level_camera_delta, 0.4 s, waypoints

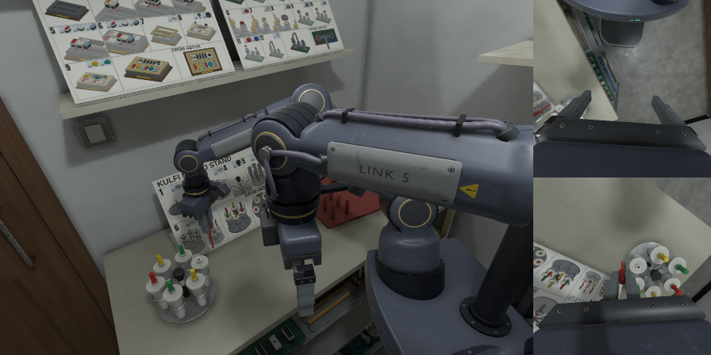R -212 514 612, 1 100 0, -39 1 -92, 11. L 16 351 296, 0 100 0, 11 0 -99, 110. Base. Camera 727, -4 51 86, 100 9 0

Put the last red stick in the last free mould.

R461498470500500501489 L500500500 B500500500
